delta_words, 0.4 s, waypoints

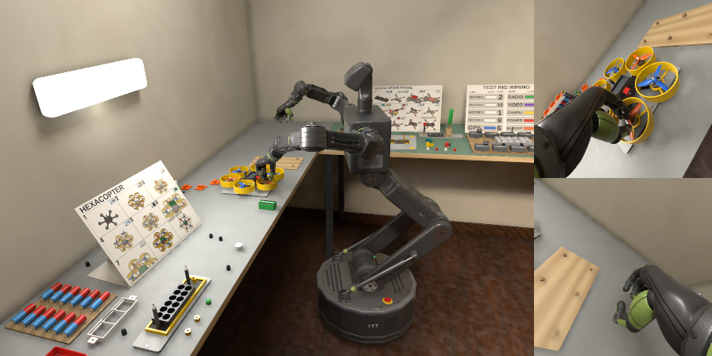R 51 581 2105, -1 100 0, -92 -1 40, 11, tips 17 29 106, 18 65 108, 6 44 74, -10 40 66, -21 39 59. L -51 703 1635, -5 100 4, 69 6 -72, 17, tips 14 -32 124, 24 -67 126, 6 -62 125, -10 -40 66, -21 -39 60. Base. Camera 1590, -3 39 92, 100 8 0

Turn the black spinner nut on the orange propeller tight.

R right 1 up 1 tipaway 0 close 1t500500500i499500500m501500499r500500500l500500500 L right 12 away 12 tipright 1 close 4t500500500i499505499m500501500r500500500l500499499 B500500500
